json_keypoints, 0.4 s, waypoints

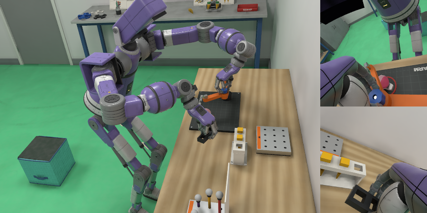R 553 -182 142, 0 0 -100, 98 -21 0, 26, tips 15 25 124, 25 66 125, 6 67 125, -10 43 56. L 515 147 164, 1 4 -100, 70 71 3, 22, tips 16 -29 124, 23 -66 125, 6 -66 124, -10 -43 56. Base. Camera 957 -1116 970, -46 70 -55, 87 48 -12
{"right": {"points": [552.0, -181.4, 261.7, 530.0, -176.6, 141.6, 575.2, -186.5, 141.8], "thumb": [15.1, 25.2, 124.3], "index": [24.5, 66.2, 125.0], "middle": [6.2, 66.8, 125.2], "ring": [-10.3, 43.3, 55.8]}, "left": {"points": [513.2, 143.2, 283.7, 529.4, 162.4, 164.5, 499.6, 132.4, 163.1], "thumb": [15.5, -28.8, 123.9], "index": [23.1, -66.5, 124.8], "middle": [6.2, -65.6, 124.4], "ring": [-10.1, -43.0, 55.6]}, "base": [0.0, 0.0, 0.000]}

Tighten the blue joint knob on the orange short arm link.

{"right": {"points": [551.9, -181.3, 261.9, 537.2, -178.0, 141.8, 567.8, -184.7, 142.0], "thumb": [17.0, 51.1, 115.5], "index": [22.4, 52.6, 120.5], "middle": [5.9, 54.9, 120.2]}, "left": {"points": [513.5, 141.9, 283.4, 537.0, 151.0, 163.9, 492.4, 142.9, 163.1], "thumb": [15.7, -26.5, 124.2], "index": [23.5, -68.6, 124.9], "middle": [6.3, -67.1, 124.5]}, "base": [-0.1, -0.2, 0.000]}
